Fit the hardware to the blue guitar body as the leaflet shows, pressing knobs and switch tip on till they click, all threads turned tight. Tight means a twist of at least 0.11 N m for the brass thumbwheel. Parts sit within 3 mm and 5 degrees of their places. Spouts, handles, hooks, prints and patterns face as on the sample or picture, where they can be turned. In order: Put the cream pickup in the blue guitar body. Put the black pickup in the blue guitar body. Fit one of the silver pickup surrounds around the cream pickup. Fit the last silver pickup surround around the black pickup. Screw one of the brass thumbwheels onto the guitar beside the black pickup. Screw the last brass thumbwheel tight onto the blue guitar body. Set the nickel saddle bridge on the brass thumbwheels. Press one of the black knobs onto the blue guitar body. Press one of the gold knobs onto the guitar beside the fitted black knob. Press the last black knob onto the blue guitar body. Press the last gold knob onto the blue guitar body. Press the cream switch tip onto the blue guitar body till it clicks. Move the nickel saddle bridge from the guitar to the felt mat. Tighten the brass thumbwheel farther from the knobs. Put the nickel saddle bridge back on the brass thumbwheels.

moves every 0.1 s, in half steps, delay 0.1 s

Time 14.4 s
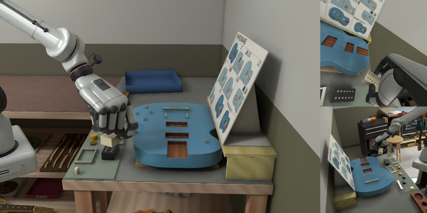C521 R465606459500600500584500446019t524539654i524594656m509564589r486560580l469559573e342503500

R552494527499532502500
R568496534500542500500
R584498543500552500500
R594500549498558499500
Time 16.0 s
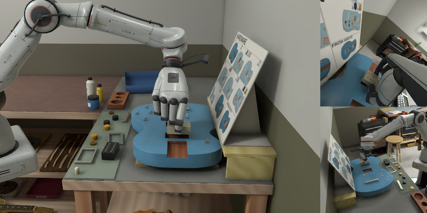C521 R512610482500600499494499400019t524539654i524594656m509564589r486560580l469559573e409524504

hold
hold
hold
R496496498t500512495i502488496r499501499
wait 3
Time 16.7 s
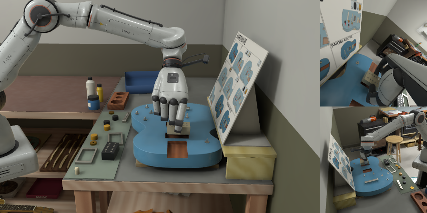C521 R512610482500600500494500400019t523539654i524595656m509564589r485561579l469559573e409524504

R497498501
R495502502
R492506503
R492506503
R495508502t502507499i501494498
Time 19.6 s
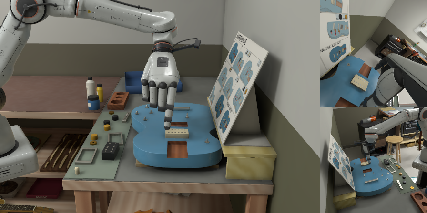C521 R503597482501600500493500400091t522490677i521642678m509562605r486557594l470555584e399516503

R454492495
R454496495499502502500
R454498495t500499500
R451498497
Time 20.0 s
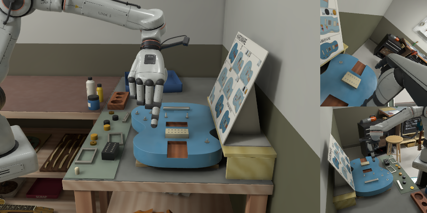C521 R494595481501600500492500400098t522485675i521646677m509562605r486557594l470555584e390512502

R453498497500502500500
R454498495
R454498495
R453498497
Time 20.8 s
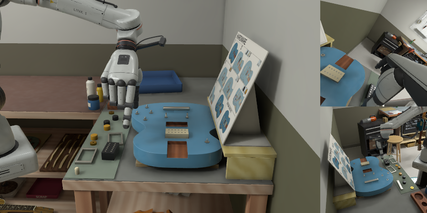C521 R474595480501600499490499400099t522484675i521646677m509562605r486557594l470555584e373505500

R456498496
R459498495
R462500497499502502500
R467500497
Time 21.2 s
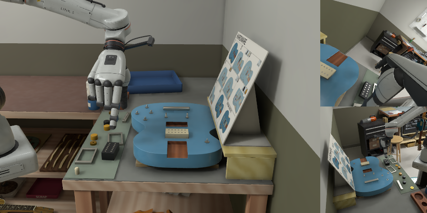C521 R464595479501600500489500401099t522484675i521646677m509562605r486557594l470555584e364504499

R473500497
R479502498
R485508500
R491510501
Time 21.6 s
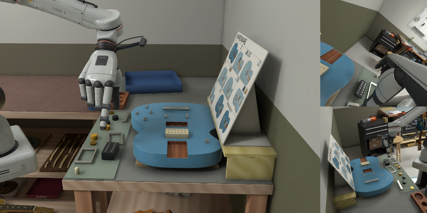C521 R458596478501600500489500401099t522484675i521646677m509562605r486557594l470555584e359503498

R498510499
R500508500
R500508500
R498506499
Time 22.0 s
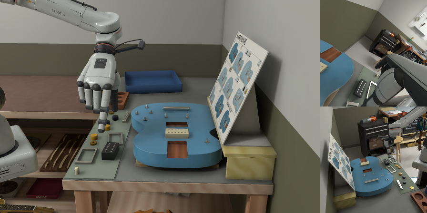C521 R458598478501600500489500401099t522484675i521646677m509562605r486557594l470555584e359503498

R498504499
R498502499
R500502500
R500502500
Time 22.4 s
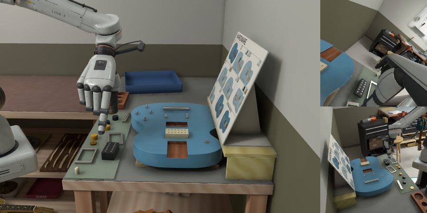C521 R457599478501600500489500401099t522484675i521646677m509562605r486557594l470555584e359503498

R500502500
hold
hold
R498500499
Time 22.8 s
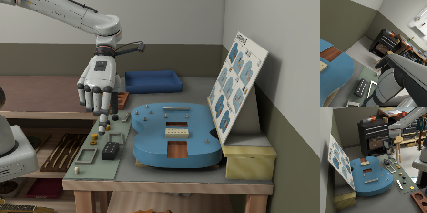C521 R458600478501600500489500401099t522484675i521646677m509562605r486557594l470555584e359503498

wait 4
R500500500
hold
hold
R499500502
hold
R500500500
hold
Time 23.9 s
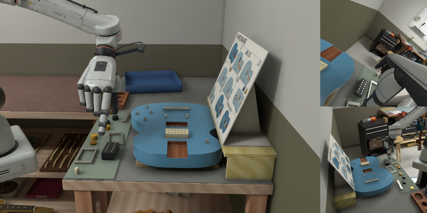C521 R458600478501600500489500401099t522484675i521646677m509562605r486557594l470555584e359503498

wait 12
R500502500t500510501i500494501
R500506500t500515501i500489501
R500514500t500515501i500489500
R500522500t500513500i500493499
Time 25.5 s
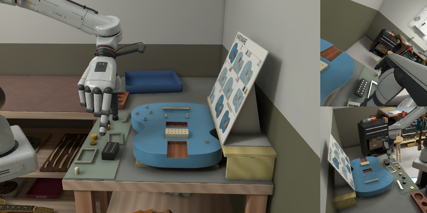C521 R458601478501600500489500401085t522494676i521638679m509562605r486557594l470555584e360503498

R500528500t500514500i500492499
R498530499t500512500i500488500
R498528499t500505500i500489500
R498522499t500503500i500495500
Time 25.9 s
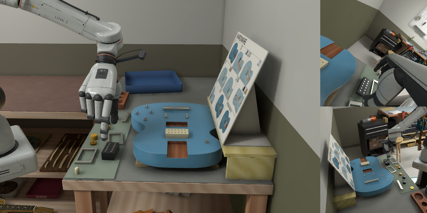C521 R458607478500600500489500401062t522511676i521626678m509562605r486557594l470555584e362503499

R500516500i500498500
R500512500t500510500i501491500m500500497r500500498l501501498
R499510502t500502500i500497500m500499500r500499500l501500500
R497508501t500499500i500501500m500500501r500500501l500500501
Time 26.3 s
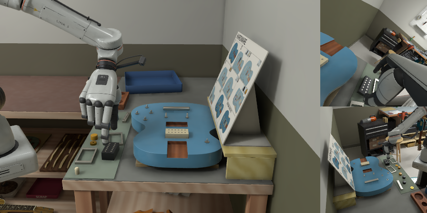C521 R458611478501600500489500401053t522515677i522618678m509562605r486557593l470555584e364504499

R498506499500502500500m500500502
R498504499
R500502500
R498502499
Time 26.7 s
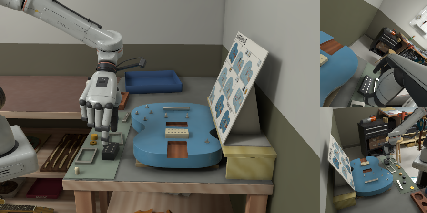C521 R458612479501600500488500401054t522515677i522618678m509562606r486557594l469555585e365504499

hold
hold
R500500500
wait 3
R500510500
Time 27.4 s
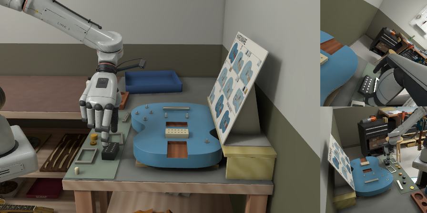C521 R458613478501600500488500401054t522515677i522619678m509562606r486557594l469555585e365504499

R498520499
R498526499500498500500
R498524499
R500524500
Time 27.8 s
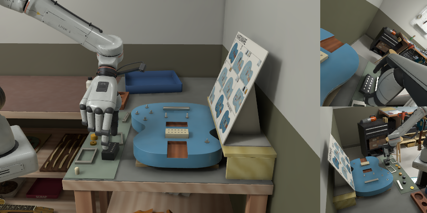C521 R458617478500600500488500401054t522515677i522619678m509562606r486557594l469555585e367504499

R498522499
R498520499
R498516499t500504500i500497500
R500510500t500506500i500495500
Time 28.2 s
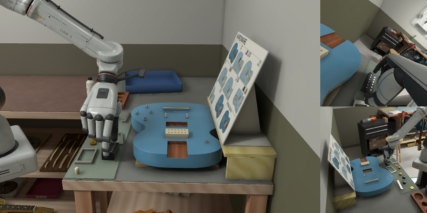C521 R458622478500600500489500401054t522515677i522619678m509562606r486557594l469555585e369504500

Rt499506500
R500500500t499505500i499495500
Ri500495500
Rt500499500i500499500
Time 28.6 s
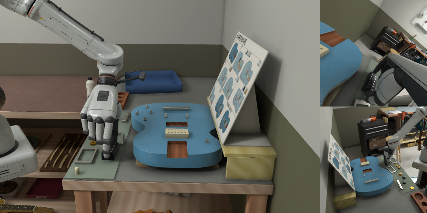C521 R458623478500600500489500401046t521520677i521613678m509562606r486557594l469555585e370505500

Rt501505500i501495500m500500499r500500498l501500499
Rt501511499i501489499m500499495r500500496l501501496
Rt500515498i501485498r500500496
Rm500500495r500500496l501501496
Rt500516498i501484498m500500495r500500496l501501496
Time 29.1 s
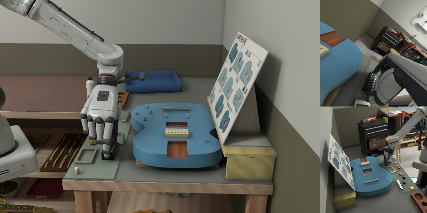C521 R458623478501600500489500401043t521522677i521611678m509561601r486557590l470556581e370505500

Rt501516498r500501496
Rm500500496r500501496l500501497
R498496499m500500496r500501496l500501497
R498486499500496500500
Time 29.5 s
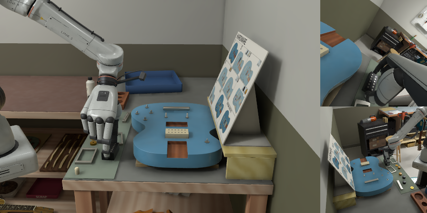C521 R458623478500600500489500401043t521522676i521611678m509561595r486558585l470558577e370505500

R500468500498490499500m500500496r500501496l500501497
R500442500501474498500
R504418502500456500500m500501497r500501497l500501497
R520412509500446500500m500502498r499502498
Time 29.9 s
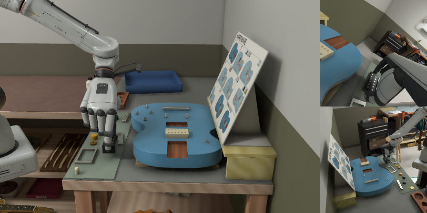C521 R458615478501600500503500400043t521522676i521611678m509562591r486559581l469559573e364504499

R543422523500440500500
R568454534500440500500
R584480543501440498500
R593496547501440498500
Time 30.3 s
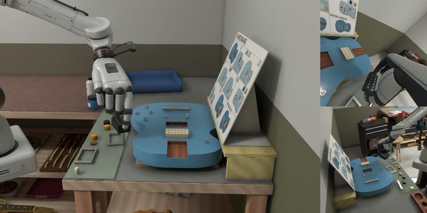C521 R469602484500600499545500411044t521522676i521611678m509563589r485560579l469560572e353503497

R593498547502438496500
R591498546502438496500
R592498544502440496500
R592498544503440497500
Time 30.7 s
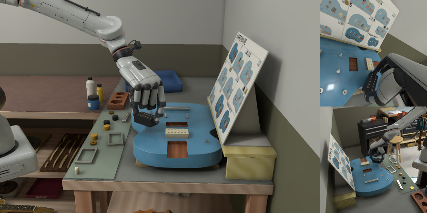C521 R489601494499600499581500441044t521522676i521611678m509563589r485560579l469560572e362503498

R590498543504442495500
R585496541502446494500
R572498535502452494500
R547508522504466495500
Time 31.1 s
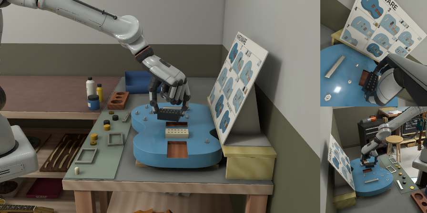C521 R508601503499600498598501480044t521522676i521611678m509563589r485560579l469560572e375506499

R522518509504478495500
R504520502503488497500
R498512499
R497508501
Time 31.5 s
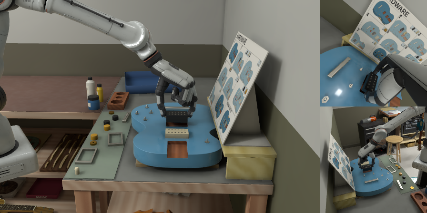C521 R513605505500600499600500495044t521522676i521611678m509563589r485560579l469560572e381508498

hold
hold
hold
R498498499
hold
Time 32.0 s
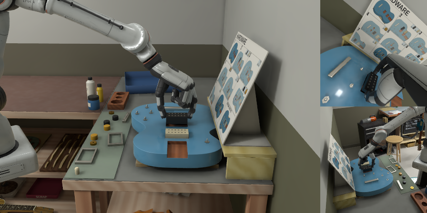C521 R512606506501600500600499495044t521522676i521611678m509563589r485560579l469560572e382508498

hold
R496500500
R496502500
R498502499
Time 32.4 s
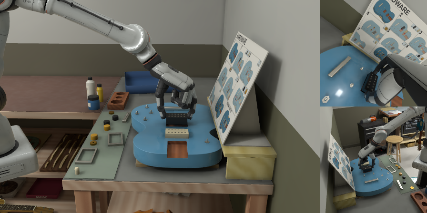C521 R512607506500600500600500495044t521522676i521611678m509563589r485560579l469560572e382508498

R501502498
R501504498
R498504499
R498504499
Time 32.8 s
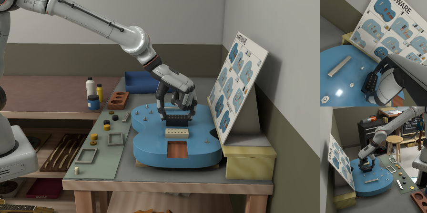C521 R513608506500600500600500495044t521522676i521611678m509563589r485560579l469560572e382508498

R498504499
R498504499
R497504501
R496504500t500516498i502484498r500501500
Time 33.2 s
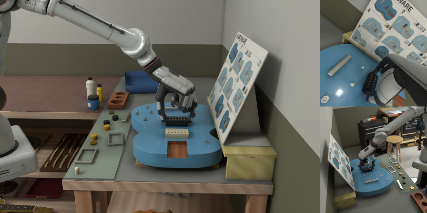C521 R513610505500600500600500495044t521522676i521611678m509563589r485560579l469560572e383508498

R496504500
R498504499
R498504499
R498496499
hold
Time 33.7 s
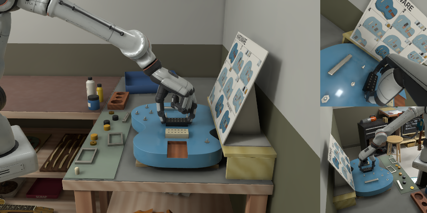C521 R512611506501600500600499495044t521522676i521611678m509563589r486561580l469560572e383508498

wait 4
R498498499500498500500t500515498i501486498
R498502499t500507500i500494500
Rt500499500i500501500
hold
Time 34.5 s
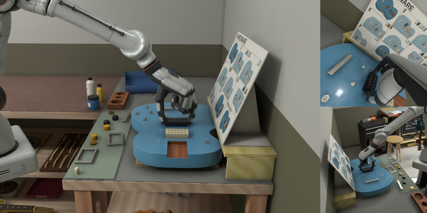C521 R513611505501600500600499496044t521521677i521611678m509563589r486561580l469560572e383508498

Rt500498500i500502500
R497498501t500498500i500502500
R497488501t500496500i500504500
R498476499500504500500t500497500
